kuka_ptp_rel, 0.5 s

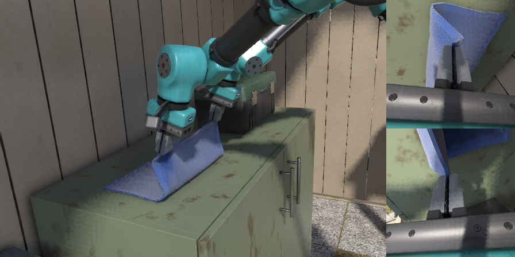R joints -17 34 101 -42 41 143, 686 -154 131, 31 -4 -95, 94 -14 31, 3. L joints -18 39 91 -32 43 119, 725 118 130, 30 -5 -95, 94 -13 30, 3. Camera 394 784 381, 35 -90 -28, -94 -34 -7

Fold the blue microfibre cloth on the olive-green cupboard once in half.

R: PTP_REL {A1 3.18, A2 8.31, A3 -12.79, A4 -0.46, A5 -0.40, A6 -4.43}
R: GRIP(0.0)
L: PTP_REL {A1 1.62, A2 9.57, A3 -15.01, A4 0.57, A5 0.84, A6 -3.97}
L: GRIP(0.0)
